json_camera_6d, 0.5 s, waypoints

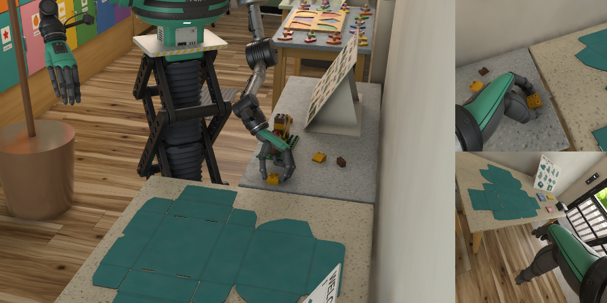R -421 -160 1631, -1 90 44, 44 40 -81, 96, tips 15 -12 123, 21 106 124, 4 106 125, -13 107 122, -28 104 102. L 134 70 1746, -9 100 3, -98 -10 16, 36, tips 15 -21 125, 23 -70 126, 7 -73 125, -10 -41 66, -21 -39 59. Base. Camera 843, 2 -90 -44
{"right": {"position": [-0.421, -0.160, 1.631], "rotation": [0.899, -0.180, 0.400, 0.439, 0.399, -0.806], "gripper": 0.096, "thumb": [0.015, -0.012, 0.123], "index": [0.021, 0.106, 0.124], "middle": [0.004, 0.106, 0.125], "ring": [-0.013, 0.107, 0.122], "little": [-0.028, 0.104, 0.102]}, "left": {"position": [0.134, 0.070, 1.746], "rotation": [-0.159, 0.014, -0.987, -0.983, -0.096, 0.157], "gripper": 0.036, "thumb": [0.015, -0.021, 0.125], "index": [0.023, -0.070, 0.126], "middle": [0.007, -0.073, 0.125], "ring": [-0.010, -0.041, 0.066], "little": [-0.021, -0.039, 0.059]}, "base": [0.000, 0.000, 0.000]}

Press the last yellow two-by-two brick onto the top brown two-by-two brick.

{"right": {"position": [-0.421, -0.159, 1.631], "rotation": [0.899, -0.180, 0.400, 0.439, 0.399, -0.805], "gripper": 0.096, "thumb": [0.015, -0.012, 0.123], "index": [0.021, 0.106, 0.124], "middle": [0.004, 0.106, 0.125], "ring": [-0.013, 0.107, 0.122], "little": [-0.028, 0.104, 0.102]}, "left": {"position": [0.133, 0.072, 1.748], "rotation": [-0.156, 0.017, -0.988, -0.983, -0.103, 0.154], "gripper": 0.027, "thumb": [0.015, -0.023, 0.125], "index": [0.023, -0.065, 0.126], "middle": [0.006, -0.066, 0.125], "ring": [-0.010, -0.041, 0.066], "little": [-0.021, -0.039, 0.059]}, "base": [0.000, 0.000, 0.000]}
